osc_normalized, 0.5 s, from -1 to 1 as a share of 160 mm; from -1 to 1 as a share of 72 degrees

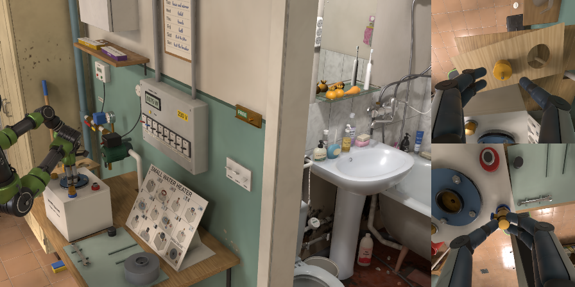R 484 6 269, -1 -2 -100, -30 -95 2, 12, tips 0 -15 145, 12 13 146, -12 13 146. L 649 322 227, 0 0 -100, 92 -40 0, 56, tips 0 37 145, 12 -36 147, -12 -36 146. Base. Camera -408 -1610 1207, 68 62 -40, 67 -74 1

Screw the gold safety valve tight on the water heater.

[0.007, -0.006, 0.002, -0.001, -0.006, -0.220, 0.73, 0.000, -0.086, 0.025, 0.000, 0.069, 0.018, 0.000, 0.078, 0.023, -0.002, 0.001, 0.001, 0.000, 0.000, 0.000, 0.11, 0.000, 0.000, 0.000, 0.000, 0.000, 0.000, 0.000, 0.000, 0.000, 0.000, 0.000, 0.000]
